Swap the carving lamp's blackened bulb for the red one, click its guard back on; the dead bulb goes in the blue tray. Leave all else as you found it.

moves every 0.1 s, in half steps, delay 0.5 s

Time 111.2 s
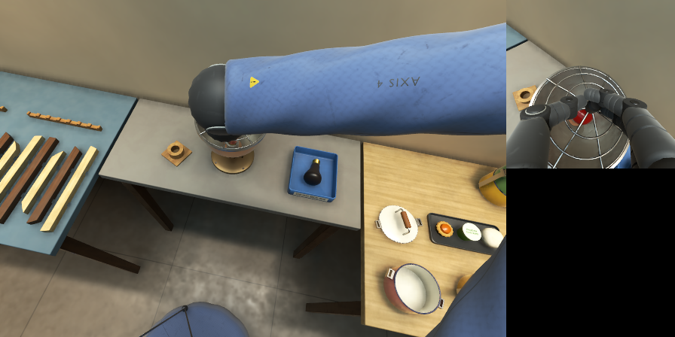C562 R491635366497572570592474530013t500481674i515502672m485530678e585522282

R500420456e515466444
R499430460e515470451
R498450471
R498466482
R499484492
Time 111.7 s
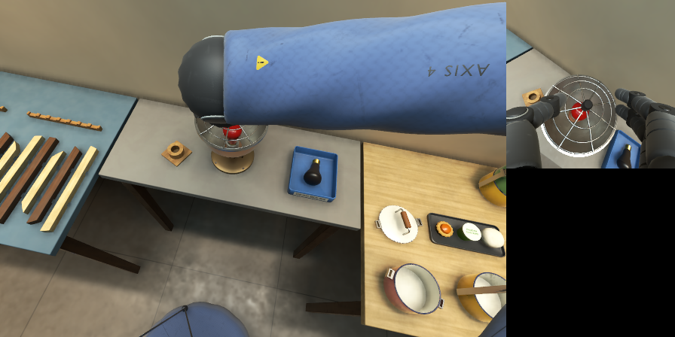C562 R491617361497571570592474530084t500447677i515551678m485555678e587514272

R497494497
hold
hold
hold
hold
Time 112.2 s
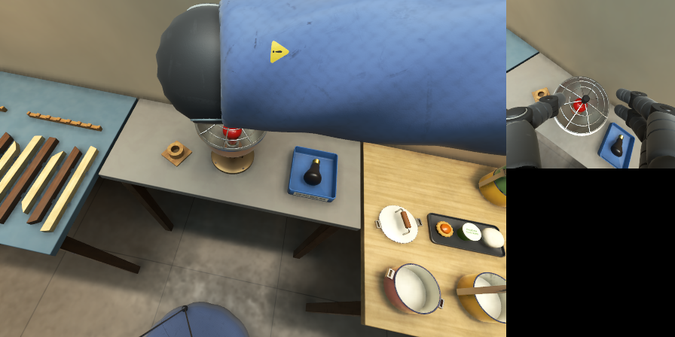C562 R491603353497571570592474530084t500446677i515553678m485553678e589506261

hold
hold
hold
hold
hold
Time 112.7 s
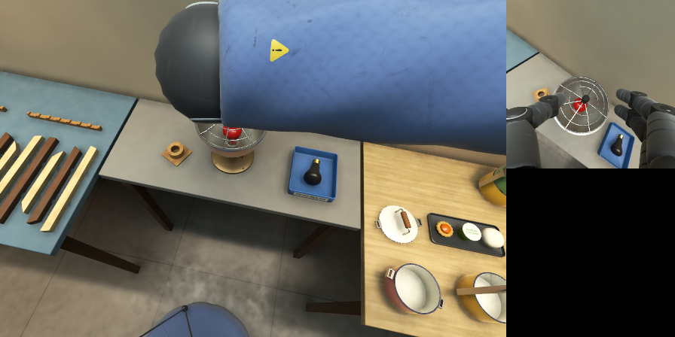C562 R491603352497572570592474530084t500446677i515553678m485553678e589505260

hold
hold
hold
hold
hold
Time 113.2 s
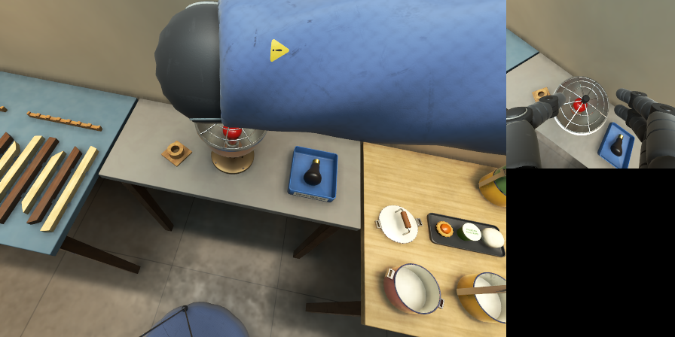C562 R491603353497572570592474530084t500446677i515553678m485553678e589505260

done
